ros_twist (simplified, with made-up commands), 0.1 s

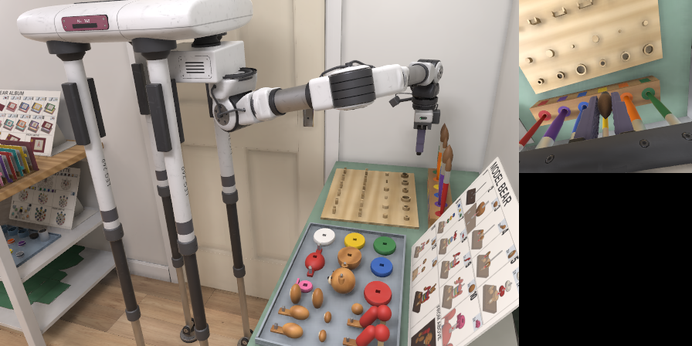R 737 217 166, 1 2 -100, 1 100 2, 18. Base. Camera 685 -1002 615, -33 85 -41, 94 33 -6

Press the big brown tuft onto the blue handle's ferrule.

twist: {linear: {x: 0.101, y: -0.162, z: 0.127}, angular: {x: 0.00, y: 0.00, z: 0.00}}
gripper: {position: 0.000}
cmd_vel: {linear: {x: 0.000, y: 0.000}, angular: {z: 0.00}}
